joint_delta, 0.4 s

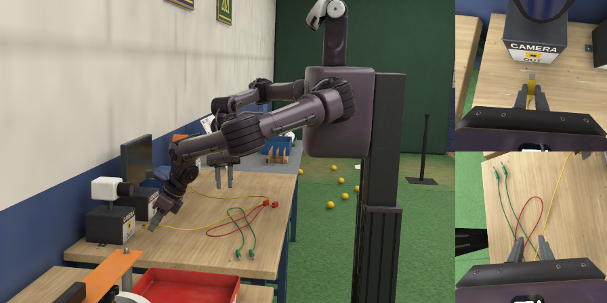R joints 86 49 -97 116 -62 7 77, 396 -75 133, -9 40 -91, 97 -15 -16, 30. L joints 73 38 -95 89 -51 -32 126, 596 142 49, 48 -4 -88, -9 -100 0, 15. Torso joints 754. Base. Camera 253 1592 558, 8 -98 -18, -100 -8 2

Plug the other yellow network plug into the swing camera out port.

R499500500500501499500500 L503463510418501539463485 B500500500
